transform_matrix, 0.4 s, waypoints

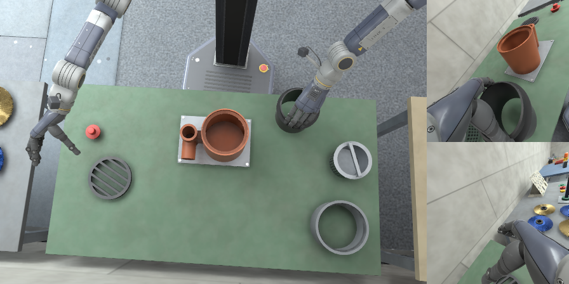R 625 -441 327, 76 31 -58, 37 -93 0, 96, tips 15 -12 123, 21 106 124, 4 106 125, -13 107 122, -28 104 102. L 332 260 159, 1 -3 -100, -90 44 -2, 96, tips 15 21 118, 22 -117 118, 4 -115 120, -13 -111 119, -28 -108 100. Base. Camera 713 33 1308, -19 -4 -98, -14 99 -1
right matrix: 0.535 0.375 0.757 0.625 0.217 -0.927 0.306 -0.441 0.817 0.000 -0.577 0.327; gripper: 0.096; thumb: 0.015 -0.012 0.123; index: 0.021 0.106 0.124; middle: 0.004 0.106 0.125; ring: -0.013 0.107 0.122; little: -0.028 0.104 0.102
left matrix: -0.436 -0.900 0.010 0.332 -0.900 0.436 -0.028 0.260 0.021 -0.022 -1.000 0.159; gripper: 0.096; thumb: 0.015 0.021 0.118; index: 0.022 -0.117 0.118; middle: 0.004 -0.115 0.120; ring: -0.013 -0.111 0.119; little: -0.028 -0.108 0.100
base: 0.000 0.000 0.000

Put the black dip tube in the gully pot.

right matrix: 0.535 0.375 0.757 0.625 0.215 -0.927 0.307 -0.441 0.817 -0.001 -0.577 0.327
left matrix: -0.435 -0.900 0.005 0.352 -0.899 0.435 -0.044 0.223 0.038 -0.024 -0.999 0.228; thumb: 0.012 -0.005 0.124; index: 0.020 -0.095 0.124; middle: 0.004 -0.104 0.122; ring: -0.012 -0.105 0.121
